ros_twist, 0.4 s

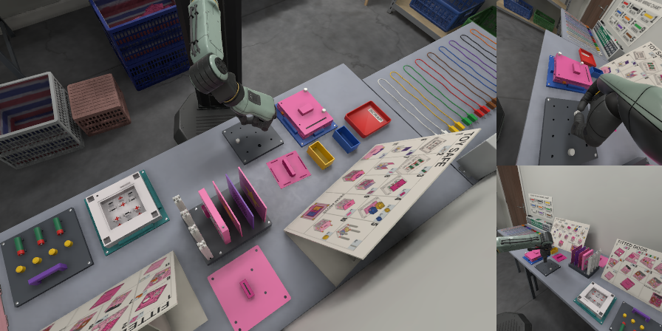R 494 131 63, -1 -1 -100, 5 100 -1, 0, tips 22 43 129, 25 67 130, 8 53 76, -13 51 68. Base. Camera 988 53 770, -45 5 -89, 9 100 1

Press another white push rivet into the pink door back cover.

twist: {linear: {x: 0.004, y: 0.221, z: 0.031}, angular: {x: 0.00, y: 0.00, z: 0.00}}
gripper: {position: 0.000}
thumb: {thumb_x: 0.000, thumb_y: 0.000, thumb_z: 0.000}
index: {index_x: 0.000, index_y: 0.000, index_z: 0.000}
middle: {middle_x: 0.000, middle_y: 0.000, middle_z: 0.000}
ring: {ring_x: 0.000, ring_y: 0.000, ring_z: 0.000}
cmd_vel: {linear: {x: 0.000, y: 0.000}, angular: {z: 0.000}}
